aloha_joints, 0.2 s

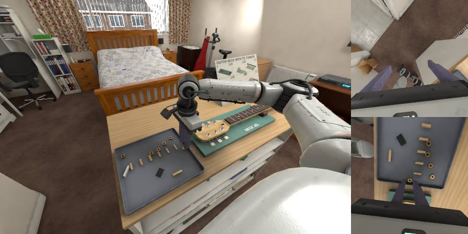R joints 82 59 -81 115 -92 94 -30, 411 -266 52, 0 -1 -100, 100 -8 0, 26. L joints 120 59 -102 99 -72 101 -92, 440 322 202, 0 0 -100, 74 -68 0, 128. Torso joints 366. Base. Camera 143 -46 467, 66 -42 -62, -54 -84 0
[2.103, 1.028, -1.789, 1.730, -1.261, 1.769, -1.610, 1.00, 1.439, 1.036, -1.413, 2.000, -1.612, 1.646, -0.531, 0.21, 0.366, 0.000, 0.000, 0.000]

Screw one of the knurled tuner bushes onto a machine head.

[2.103, 1.029, -1.789, 1.731, -1.260, 1.768, -1.610, 1.00, 1.419, 1.033, -1.420, 2.004, -1.632, 1.621, -0.524, 0.21, 0.366, 0.000, 0.000, 0.000]
